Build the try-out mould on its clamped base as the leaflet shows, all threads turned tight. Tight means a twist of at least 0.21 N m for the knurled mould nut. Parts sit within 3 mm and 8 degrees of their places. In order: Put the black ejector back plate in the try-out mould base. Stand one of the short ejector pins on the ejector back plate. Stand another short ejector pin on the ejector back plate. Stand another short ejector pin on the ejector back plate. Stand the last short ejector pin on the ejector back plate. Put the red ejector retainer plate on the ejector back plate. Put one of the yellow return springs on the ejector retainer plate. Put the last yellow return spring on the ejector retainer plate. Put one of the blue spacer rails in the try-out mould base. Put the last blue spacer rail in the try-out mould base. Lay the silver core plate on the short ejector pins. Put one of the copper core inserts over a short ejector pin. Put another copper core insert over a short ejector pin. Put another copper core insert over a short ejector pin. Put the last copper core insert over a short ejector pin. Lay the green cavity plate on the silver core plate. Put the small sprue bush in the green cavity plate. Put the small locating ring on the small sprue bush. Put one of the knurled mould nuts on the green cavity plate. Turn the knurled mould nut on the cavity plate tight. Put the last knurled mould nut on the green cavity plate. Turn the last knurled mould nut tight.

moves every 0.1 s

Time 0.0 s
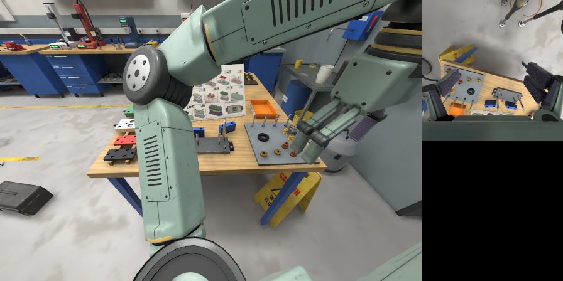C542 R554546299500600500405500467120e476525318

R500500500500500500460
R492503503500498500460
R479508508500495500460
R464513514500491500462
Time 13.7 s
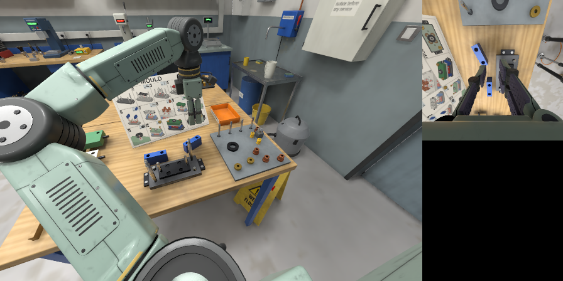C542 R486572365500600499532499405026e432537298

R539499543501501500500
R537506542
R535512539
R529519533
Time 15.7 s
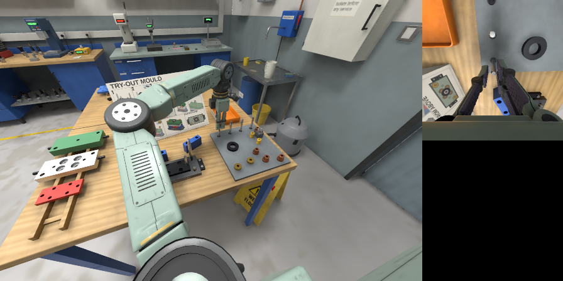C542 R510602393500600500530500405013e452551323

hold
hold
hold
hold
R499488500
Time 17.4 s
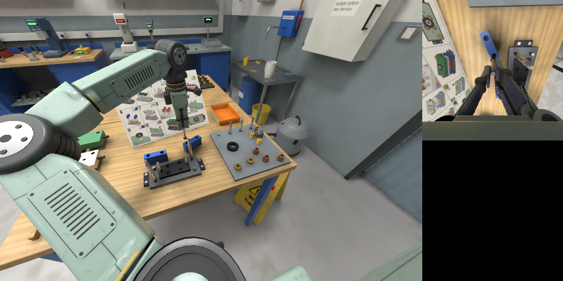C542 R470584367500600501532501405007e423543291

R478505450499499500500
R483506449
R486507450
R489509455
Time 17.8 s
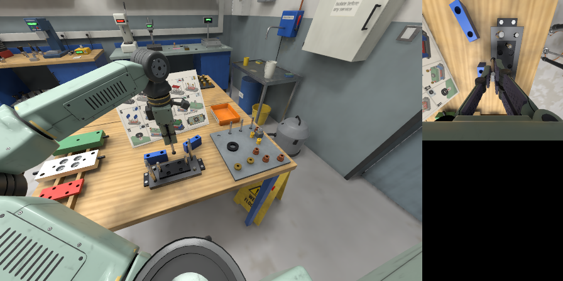C542 R462586346500600501533501406007e414545272

R491512459
R494516469
R496518480
R498513491
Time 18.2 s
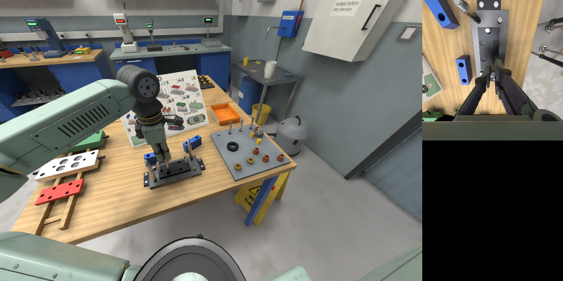C542 R459592333500600501533501406007e409550259

hold
hold
hold
R501502499
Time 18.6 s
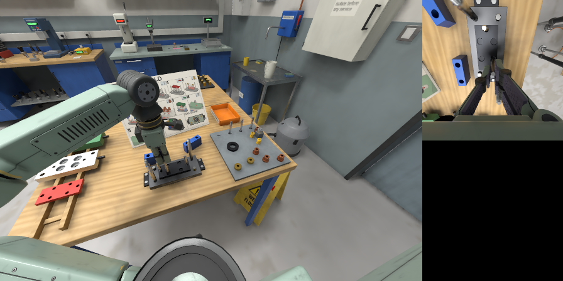C542 R458594332500600500533500406007e409550259

R501504499501499500500
R501506499
R500506500
R500507500
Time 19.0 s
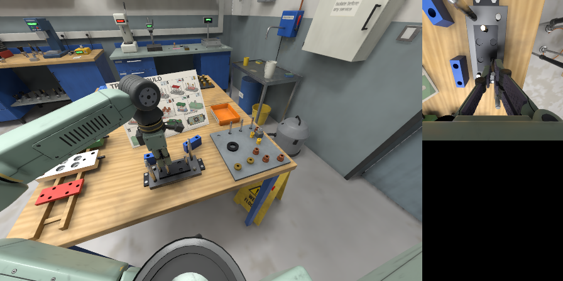C542 R459596332500600501534501406007e409551258

R500506500
hold
R500501500
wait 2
R500501500500500500511
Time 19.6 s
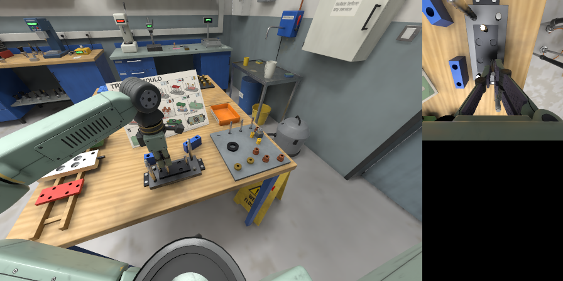C542 R459597332500600501534501406007e408552258

hold
hold
hold
hold
hold
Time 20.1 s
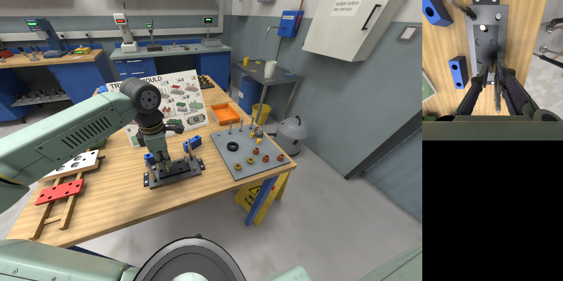C542 R459597332500600501534501406018e408552258

R500493500
R500481500
R506469505
R515463515
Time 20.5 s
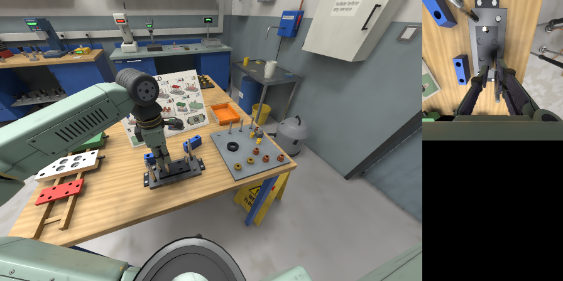C542 R459591333500600501534501406018e410549259

R526468526499501500508
R534479534
R540489539
R541495541500501500500
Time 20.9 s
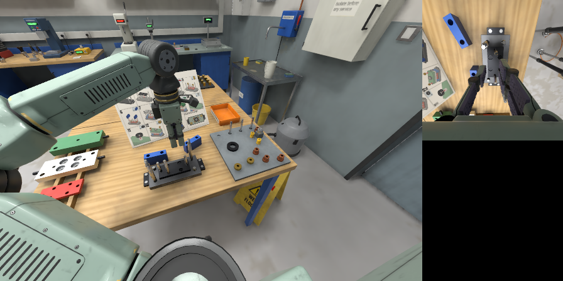C542 R472581345500600500533500406026e417540276

R542498542e527497553
R543500543501501500500e528506555
R544502542e531506552
R544502543
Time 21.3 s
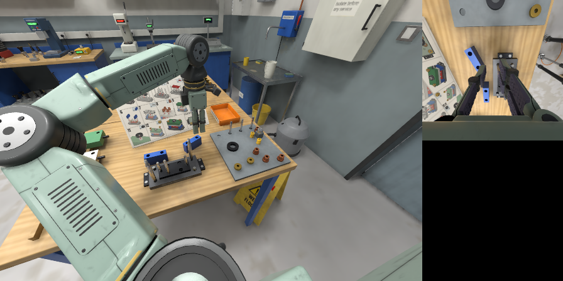C542 R490580362500600499532499405026e430540298

R543503543501501500500
R542504542
R543505543
R543507543
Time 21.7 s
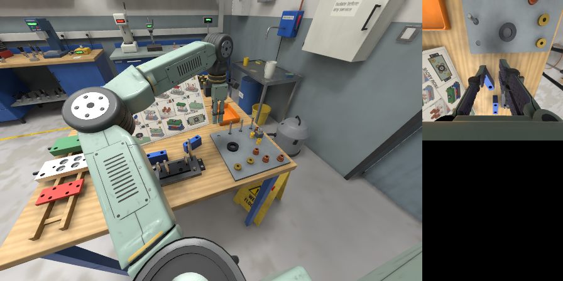C542 R507581380500600499531499405026e447541316

R541511541502501500500
R538516538
R530522531
R520526521
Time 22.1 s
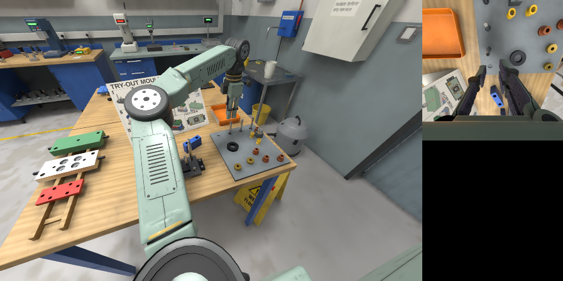C542 R523587394500600499530499405026e466545327

R509522511
R503512504
hold
hold
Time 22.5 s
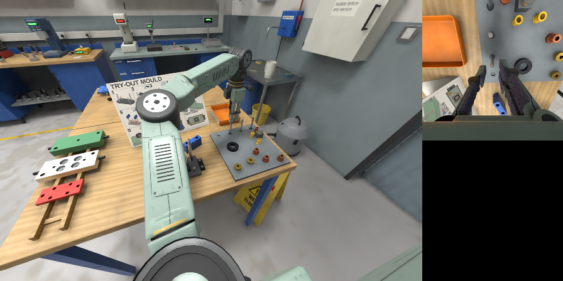C542 R525593397500600500530500405026e468548329

R499509502
R498518502500501500500
R498523502
R499521501500500500481
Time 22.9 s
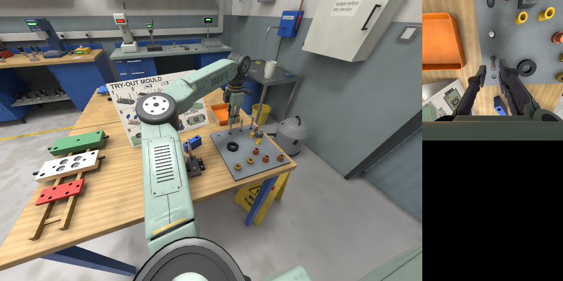C542 R525598398500600500529500404026e467551330

R500513500
R500506500
hold
hold
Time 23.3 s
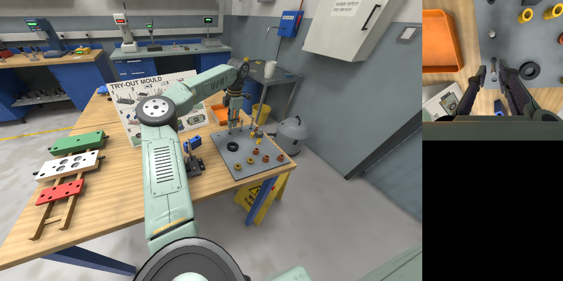C542 R525602398500600500530501404026e466552330

hold
hold
hold
hold
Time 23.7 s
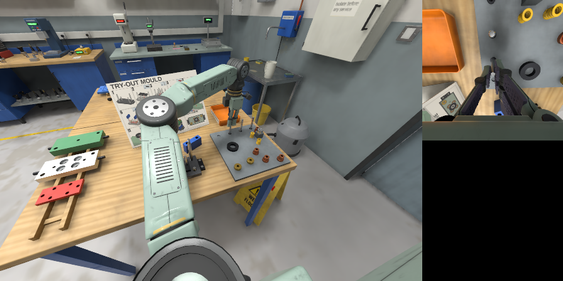C542 R525602398500600500530501404007e466552330

hold
R500488499
R497476499
R489465497
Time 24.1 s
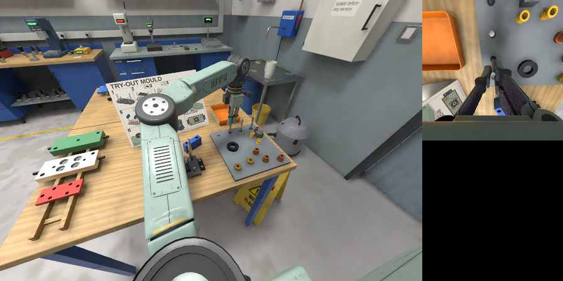C542 R524597398500600501529501404007e466550329

R477463494
R464468490
R456479487
R449489486499499500500
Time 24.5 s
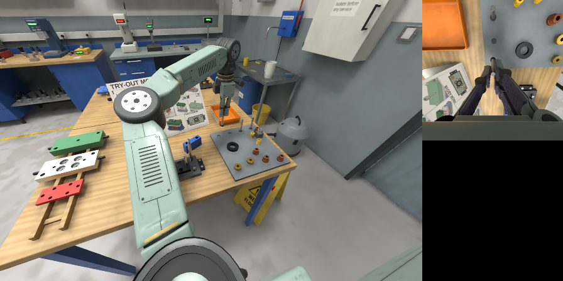C542 R511585394500600501530501404007e458544323

R448495485
R447498482
R451500478500499500500
R452502473
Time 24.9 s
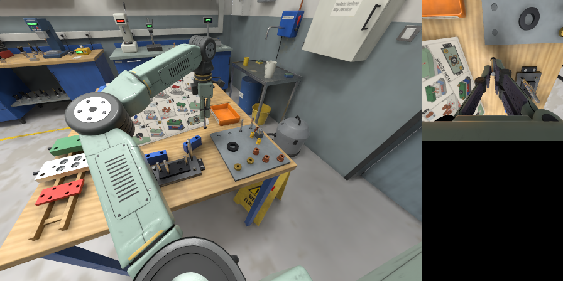C542 R490584387500600501531501405007e441543312

R455502469
R458503464499499500500
R462503460
R467504456
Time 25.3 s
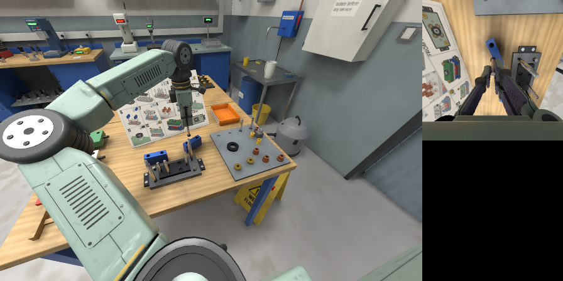C542 R473585372500600501532501405007e426544297

R471505453
R475506453499499500500
R478507455
R480509459
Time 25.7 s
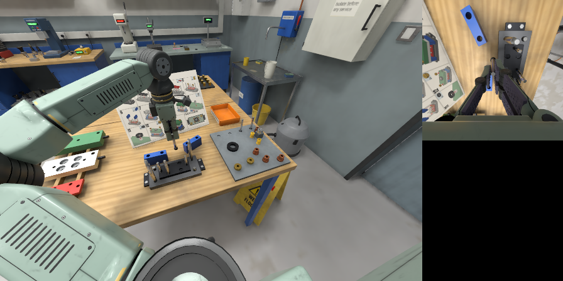C542 R462587353500600501533501406007e415546277

R482512464
R487515473
R491517481
R496511491499499500500
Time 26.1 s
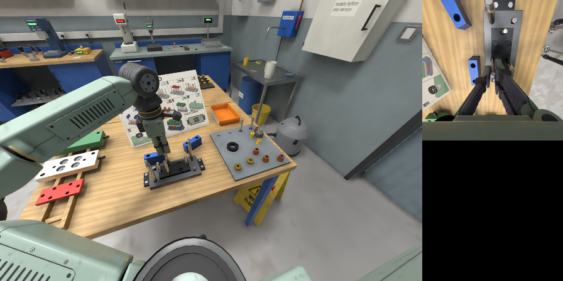C542 R456593341500600501533501405007e410550265

R498505497
hold
hold
R501502500
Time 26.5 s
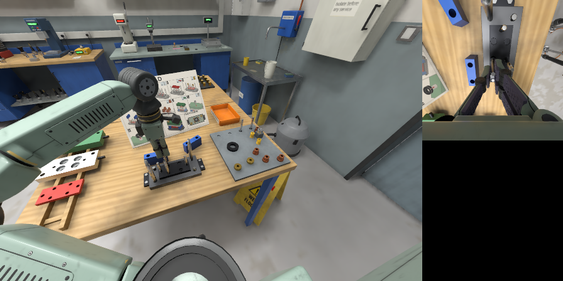C542 R455594341500600500534500406007e410551264

R501504500499500500500
R501505500
R500505500
R500506500
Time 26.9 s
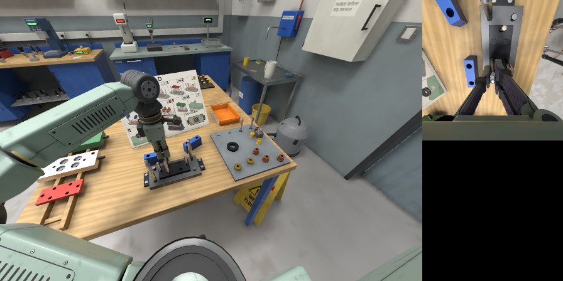C542 R456596341500600499534500406007e410551265

R500506500
hold
hold
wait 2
R500501500500500500511
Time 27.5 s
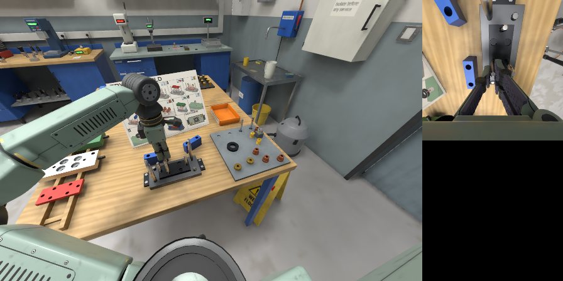C542 R456598341500600500534500406007e409552265

hold
hold
hold
hold
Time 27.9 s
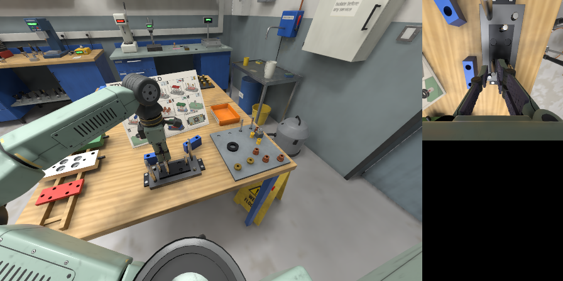C542 R456598341500600500534500406018e409552265

hold
R500493500
R500482500
R503469502
R509460506
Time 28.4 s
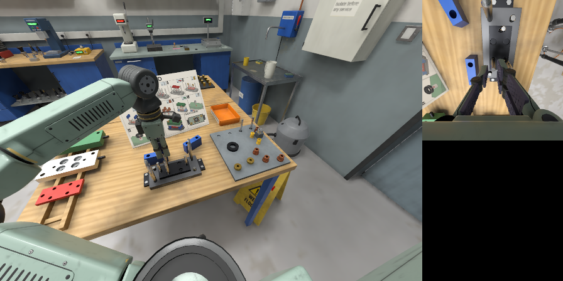C542 R456591341500600500534500406018e410549265

R519461514
R530471522
R538483529500501500508
R542493532
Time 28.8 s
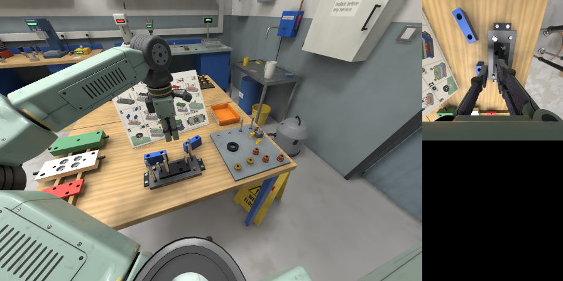C542 R467578349500600499533500406018e418541277

R544500533
R545504533
R545506534
R545506534e529510546
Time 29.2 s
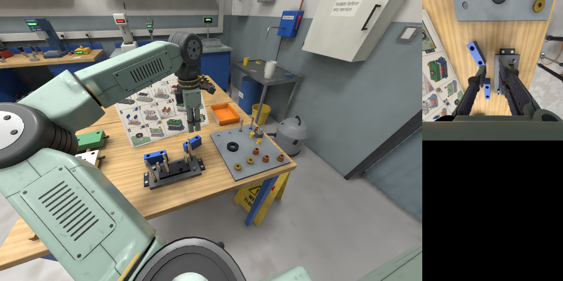C542 R485579363500600499533499406026e429538295

R545506534e531513545
R546507534
R546507534
R545507533
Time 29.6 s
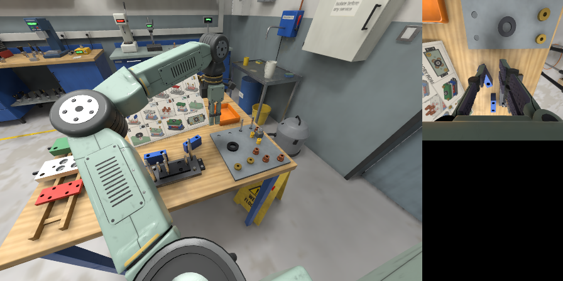C542 R504581376500600499533499406026e444541313

R544507534
R544506534
R545507534
R542508532
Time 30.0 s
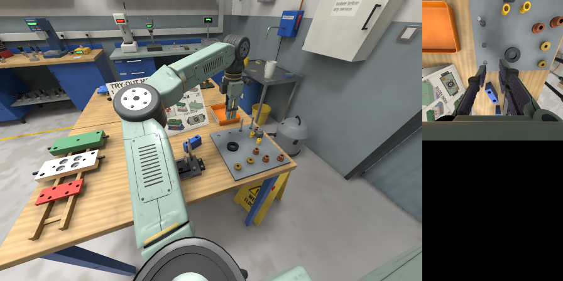C542 R522584390500600499533499406026e463543325

R539510530
R535512527
R529515523
R521519517
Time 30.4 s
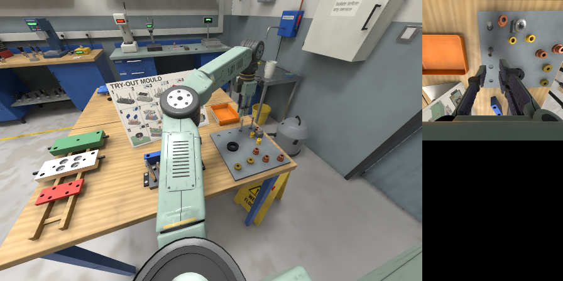C542 R537588401500600499533499406026e483548332

R511516510
R505509505
R501502502
hold
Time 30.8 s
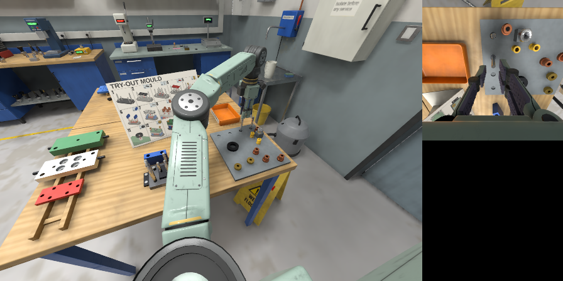C542 R540592404500600500533500406026e487550334

hold
R498509499
R497518498
R498523498
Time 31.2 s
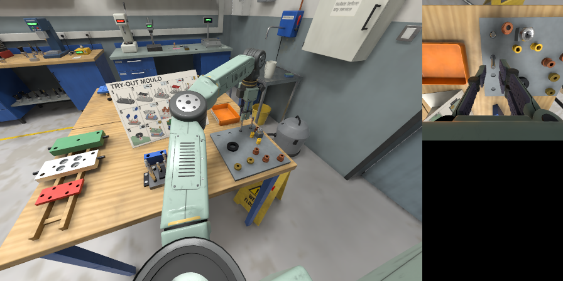C542 R540596403500600500533500406026e484551334

R499521499500500499481
R500514500
R500506501
hold
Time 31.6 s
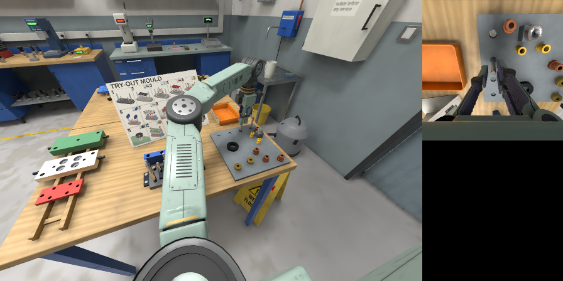C542 R540602403501600500533500406014e482554334

hold
hold
hold
hold
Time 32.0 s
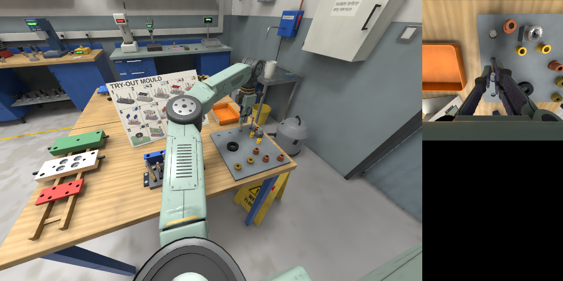C542 R540602403501600500533500406007e482554334

R499487499
R498472497
R493458493
R487453487
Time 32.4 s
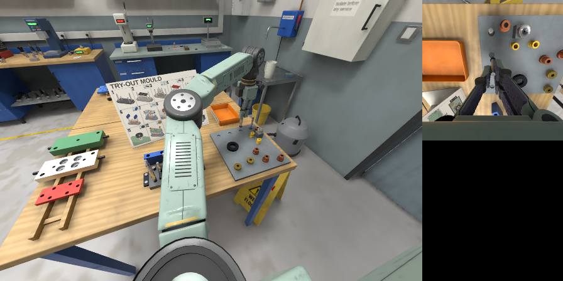C542 R538590401501600500533500406007e482550333

R479451482
R475454476
R470460471
R466466467
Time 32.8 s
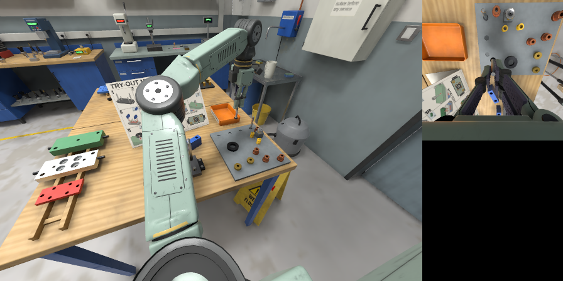C542 R527572391501600501533500406007e472539327

R462473464
R460480462
R458486460
R457490459
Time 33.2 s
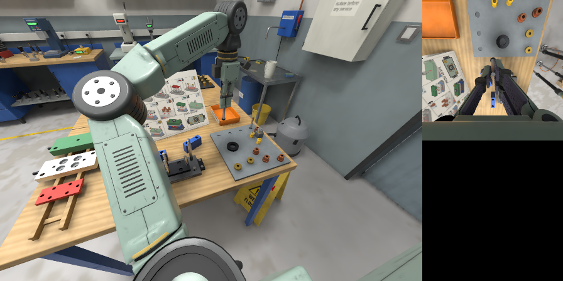C542 R511564375501600501533501405007e453534315

R457494459
R456497459
R457499459
R457500458499499500500
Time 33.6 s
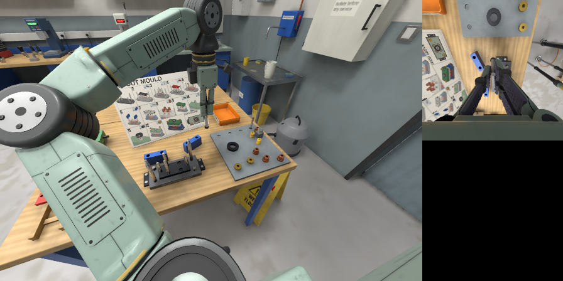C542 R493563359501600501533501406007e435533300

R458503459
R459507461
R463514466
R467521470
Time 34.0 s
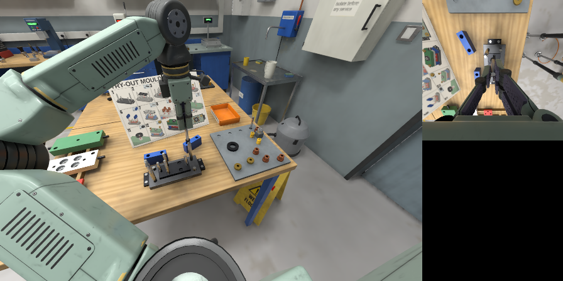C542 R477567343501600501534501406007e421538283

R475528476
R482532483
R489533489
R493532493
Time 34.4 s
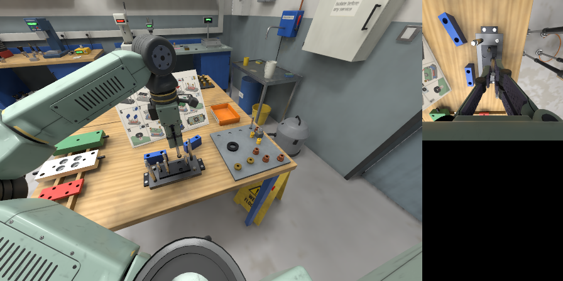C542 R470580337501600501534500406007e413547273

R496531496e494506488
R498530498e498497487
R499527499e499498492
R500525500
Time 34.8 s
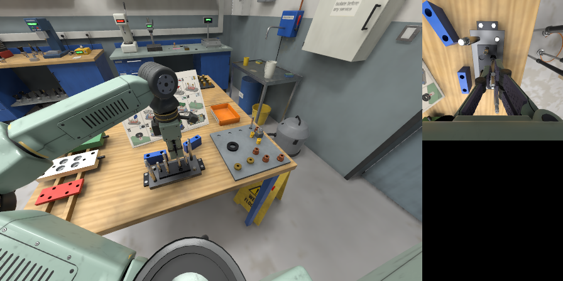C542 R469592336500600500534500406007e411549269

R500514500
R500505500
hold
hold
R501502500500500501500
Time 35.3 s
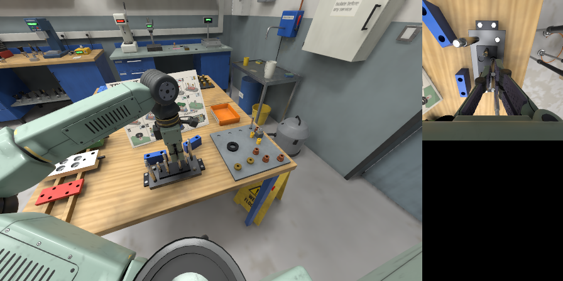C542 R470594336500600500534500406007e411550269

R501504500
R501505500
R500505500
R500506500
